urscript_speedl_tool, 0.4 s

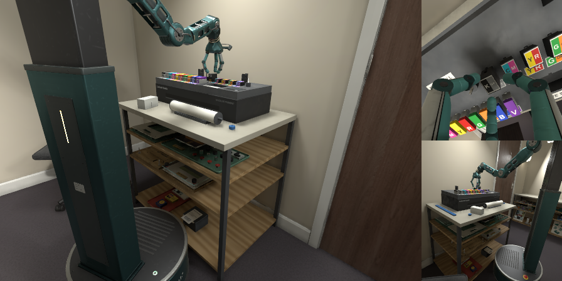R 20 117 1316, 0 100 2, -25 2 -97, 50, tips 0 -32 153, 27 16 153, -31 18 153. Base. Camera 1107, 1 38 92, 100 -2 0

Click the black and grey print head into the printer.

speedl(in_tool([-0.003, -0.002, 0.002, -0.02, 0.01, 0.00]), a=5)
rq_move(235)
set_thumb([0.000, 0.039, 0.000])
set_index([-0.030, -0.017, 0.001])
set_middle([0.034, -0.019, 0.000])
set_base([0.000, 0.000, 0.000])
